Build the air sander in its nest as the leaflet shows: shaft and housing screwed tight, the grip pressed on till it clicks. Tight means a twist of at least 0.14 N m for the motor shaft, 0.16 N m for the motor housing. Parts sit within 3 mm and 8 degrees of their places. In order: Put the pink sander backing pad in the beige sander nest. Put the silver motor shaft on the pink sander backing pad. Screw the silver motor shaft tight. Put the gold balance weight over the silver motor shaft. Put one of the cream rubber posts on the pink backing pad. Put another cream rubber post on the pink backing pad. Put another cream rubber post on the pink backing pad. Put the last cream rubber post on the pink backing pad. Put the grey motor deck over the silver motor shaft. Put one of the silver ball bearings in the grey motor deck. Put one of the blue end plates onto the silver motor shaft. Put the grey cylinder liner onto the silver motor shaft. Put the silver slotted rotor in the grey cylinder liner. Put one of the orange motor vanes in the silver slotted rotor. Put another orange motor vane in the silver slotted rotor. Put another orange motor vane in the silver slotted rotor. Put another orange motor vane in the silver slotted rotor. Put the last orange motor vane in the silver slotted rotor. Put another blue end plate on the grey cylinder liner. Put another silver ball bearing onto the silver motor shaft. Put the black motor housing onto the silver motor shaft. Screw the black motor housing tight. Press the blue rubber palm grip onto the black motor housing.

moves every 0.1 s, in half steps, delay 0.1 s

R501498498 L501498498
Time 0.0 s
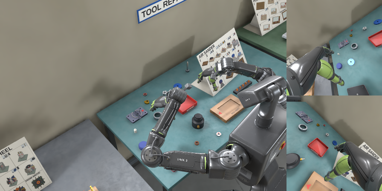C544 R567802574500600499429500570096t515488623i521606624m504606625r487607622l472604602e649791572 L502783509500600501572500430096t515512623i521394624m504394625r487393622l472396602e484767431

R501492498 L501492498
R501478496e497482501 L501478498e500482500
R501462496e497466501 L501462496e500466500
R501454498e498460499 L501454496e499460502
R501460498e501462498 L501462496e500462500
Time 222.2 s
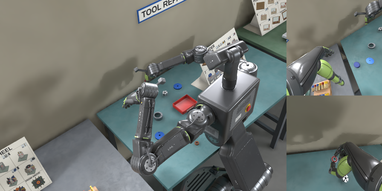C544 R477819617479598500498500600011t518528607i518564608m506544567r490542559l478541554e564765609 L470755492500600500571500430096t515512623i521394624m504394625r487393622l472396602e477755416

R559408508500488500500t500503498m500501498r500501498l500501498
R567412509500488500500m500501498r500501498
R573418509499488497500m500501498
R581426512499488497500l501500499
R587434512498486499500
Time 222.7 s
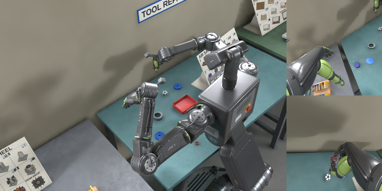C544 R495796619479598498486499599011t518528606i518564608m506545564r490543557l478542552e582753619 L470755492500600500571500430096t515512623i521394624m504394625r487393622l472396602e477755416

R592440511498486499500
R598448511500486500500
R602456511500486500500
R605464510499486497500
R607470508499486497500
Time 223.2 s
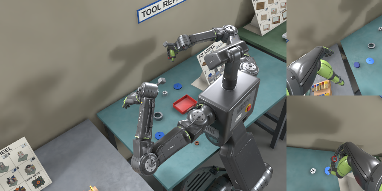C544 R521783622479598495474499596011t518528606i518564608m506545564r490543557l478542551e610749625 L470755492500600500571500430096t515512623i521394624m504394625r487393622l472396602e477755416

R608480507498486499500
R608488507498486499500
R611496505499486497500
R611502505501486498500
R607510502500486500500t499501499i501495498
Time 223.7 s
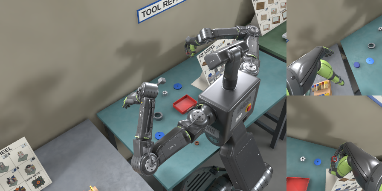C544 R547781623481598493462500593011t518528606i518564608m506545564r490543557l478542551e636751622 L470755492500600500571500430096t515512623i521394624m504394625r487393622l472396602e477755416

R607518498498486499500t499500499i501496498m500499501r500500501l500500501
R605528497498488499500m500499502r500499502l500499502
R602536494500488500500m500499503
R596546492500488500500i500497499m500500503r500499502l501499502
R591556490499488497500
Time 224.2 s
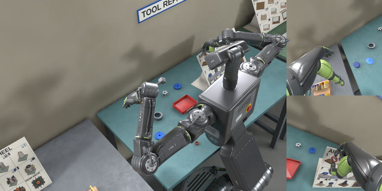C544 R578790622482598490451500587011t517527606i518564608m506544566r490541559l478541553e674760598 L470755492500600500571500430096t515512623i521394624m504394625r487393622l472396602e477755416

R581566486499490497500
R571576485500490500500t500502499i501496498
R555580488500492500500m500500499e541506415
R538576490500494500500t500503499i501495498m500500498r500501499l500501499e524504445 Le497502503
R522564493500494500500r500501498l500501498e510500472 Le499498502
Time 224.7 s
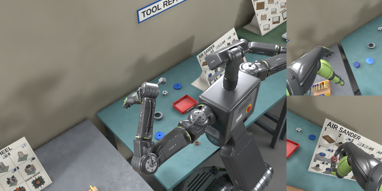C544 R595810619483598488443500582011t517528606i518564608m506544566r490541559l479541554e688762574 L471755491500600500571500430096t515512623i521394624m504394625r487393622l472396602e476756417

R510546497i500494498m500500497e502496488
R502526501t500503498m500501498r500501498l500501498
Rm500501498
hold
R500498500t500502499i501495498r499500499
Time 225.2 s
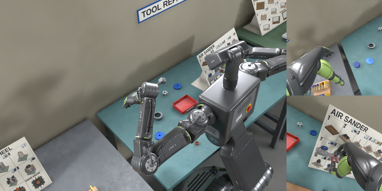C544 R596816618483598488442500582011t517528607i517564608m506545563r490543557l478542551e688761573 L470755492500600500571500430096t515512623i521394624m504394625r487393622l472396602e477756416

Rt500500499i501496498m500499501r499500500l500499501
Rm500499503r500499502l501499502
Rr500499503
R496500501m500500503l501499502
hold
